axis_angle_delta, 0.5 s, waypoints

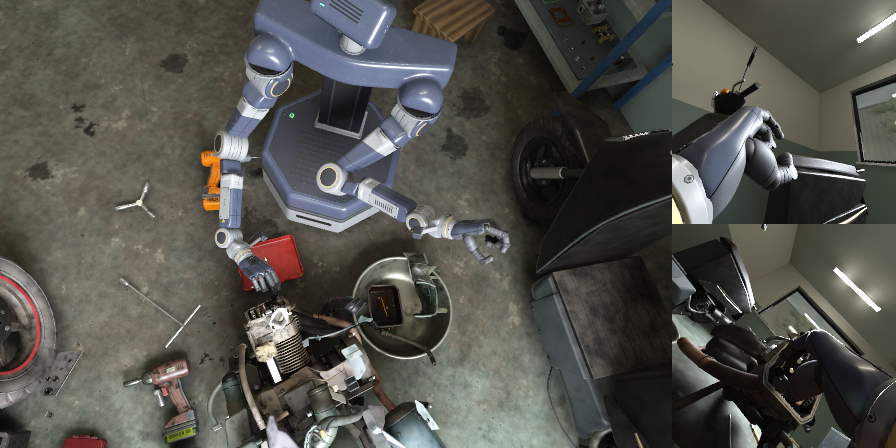R 602 -50 285, 69 58 -43, 7 54 84, 15, tips 15 32 124, 23 62 125, 6 62 125, -10 40 66, -22 39 60. L 453 483 677, 66 75 4, 41 -31 -86, 12, tips 18 -28 106, 17 -66 108, 6 -43 74, -10 -40 66, -22 -39 60. Base. Camera 881 62 1641, -38 1 -92, -24 97 11

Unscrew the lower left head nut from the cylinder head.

right position: -0.1 0.1 0.0; rotation: 0.69 0.57 -0.44 54.6; gripper: 1.5; thumb: 0.0 0.0 0.0; index: 0.0 0.0 0.0; middle: 0.0 0.0 0.0; ring: 0.0 0.0 -0.1; little: 0.0 0.0 0.0
left position: 0.0 0.0 0.0; gripper: 1.3; thumb: 0.0 0.0 0.0; index: 0.0 0.0 0.0; middle: 0.0 -0.1 -0.1; ring: 0.0 0.0 0.0; little: 0.0 0.0 0.0
base: 0.0 0.0 0.0
